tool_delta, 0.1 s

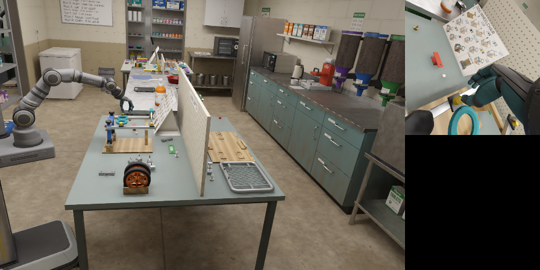R -450 620 1809, 0 100 0, 76 0 64, 27, tips 13 20 104, 18 59 105, 3 60 105. Base. Camera 831, 3 38 92, 100 -8 0

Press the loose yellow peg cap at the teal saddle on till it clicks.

R500499514500500500501t500499501i500500500m500501500 B500500500
